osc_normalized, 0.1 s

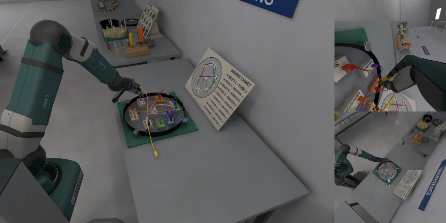R 621 -289 136, 21 -64 -74, 97 25 5, 2, tips 17 35 124, 16 58 126, 6 45 63. Base. Camera -295 -381 766, 76 -4 -65, -6 -100 0

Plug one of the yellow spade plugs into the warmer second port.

[-0.001, 0.000, -0.003, 0.000, 0.000, 0.000, 1.00, 0.000, 0.000, 0.000, 0.000, 0.000, 0.000, 0.000, 0.000, 0.000, 0.000, 0.000, 0.000]
